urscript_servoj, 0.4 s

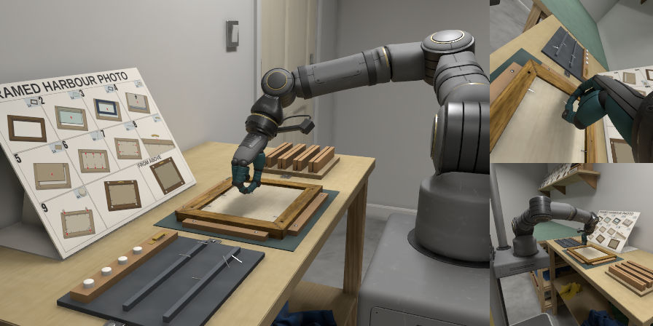R joints 86 68 83 109 -36 57 -68, 431 -64 50, 1 0 -100, 30 95 1, 0, tips 15 34 91, 16 43 92, 6 37 54. Torso joints 539. Base. Camera 88 725 352, 39 -88 -27, -91 -40 0
servoj([1.4994, 1.1782, 1.4514, 1.8987, -0.6196, 1.0024, -1.1788])
rq_move(255)
set_thumb([0.015, 0.034, 0.091])
set_index([0.016, 0.043, 0.092])
set_middle([0.006, 0.037, 0.054])
set_torso([0.539])
set_base([0.000, 0.000, 0.0000])

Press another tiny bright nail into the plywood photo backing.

servoj([1.5879, 1.2829, 1.4443, 1.8316, -0.6590, 1.2940, -1.5086])
set_thumb([0.016, 0.037, 0.089])
set_index([0.017, 0.040, 0.090])
set_middle([0.006, 0.037, 0.055])
set_base([0.000, 0.000, 0.0001])
